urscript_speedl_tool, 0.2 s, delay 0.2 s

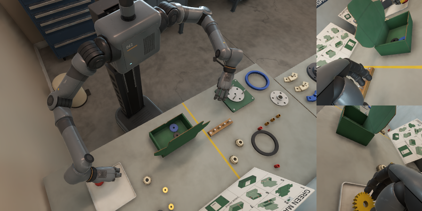R -225 977 123, 1 100 1, 100 -1 3, 40, tips 16 14 123, 26 72 124, 6 69 124, -14 42 56. L 368 878 569, 1 100 -1, 24 1 97, 75, tips 17 -1 124, 28 -93 125, 6 -93 124, -17 -93 121. Base. Camera 1892, 1 88 47, 100 -2 0

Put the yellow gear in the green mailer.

speedl(in_tool([0.088, 0.122, -0.131, -0.02, -0.08, -0.11]), a=5) # right
rq_move(189) # right
set_thumb([0.000, 0.000, 0.000]) # right
set_index([0.000, 0.000, 0.000]) # right
set_middle([0.000, 0.000, 0.000]) # right
set_ring([0.000, 0.000, 0.000]) # right
speedl(in_tool([0.000, 0.000, 0.000, 0.00, 0.00, 0.00]), a=5) # left
rq_move(55) # left
set_thumb([0.000, 0.000, 0.000]) # left
set_index([0.000, 0.000, 0.000]) # left
set_middle([0.000, 0.000, 0.000]) # left
set_ring([0.000, 0.000, 0.000]) # left
set_base([0.000, 0.000, 0.00])
